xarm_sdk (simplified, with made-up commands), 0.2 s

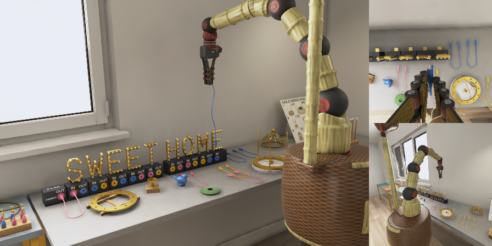R 686 98 461, 6 -1 -100, -1 -100 1, 10. Base. Camera -809 1232 671, 82 -53 -22, -55 -83 -3
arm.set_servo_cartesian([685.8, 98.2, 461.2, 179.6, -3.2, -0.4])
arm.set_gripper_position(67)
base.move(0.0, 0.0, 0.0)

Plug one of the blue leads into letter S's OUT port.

arm.set_servo_cartesian([685.6, 97.8, 461.4, 179.5, -3.2, -0.4])
arm.set_gripper_position(0)
base.move(0.0, 0.4, 0.0)
